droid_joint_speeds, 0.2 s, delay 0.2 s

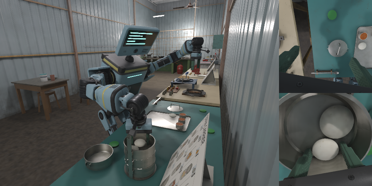R joints 122 51 -103 62 108 -90 62, 574 -431 115, -12 17 -98, -79 -62 -1, 61. L joints 148 55 -95 82 -74 114 -149, 499 390 365, -1 0 -100, 0 -100 0, 110. Torso joints 414. Base. Camera 986 -897 534, -63 72 -28, 76 65 -3

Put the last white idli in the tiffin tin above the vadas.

[0.29, -0.05, 0.06, -0.10, 0.04, -0.37, 0.02, 0.45, -0.03, 0.01, -0.01, 0.01, 0.00, -0.02, 0.00, 0.00, 0.010, 0.000, 0.000, 0.00]
